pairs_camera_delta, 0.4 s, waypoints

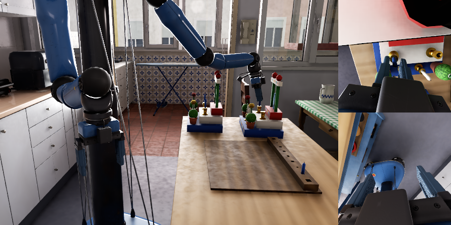R -180 140 719, 0 96 27, -83 15 -54, 94. L 506 -78 1495, 23 96 16, -40 25 -88, 23. Base. Camera 495, 0 -96 -27

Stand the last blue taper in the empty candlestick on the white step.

R: position x=+0 y=+0 z=+0 | L: position x=-13 y=-24 z=-32 rotation rx=-0.8 ry=+0.8 rz=-1.1 grip=+3
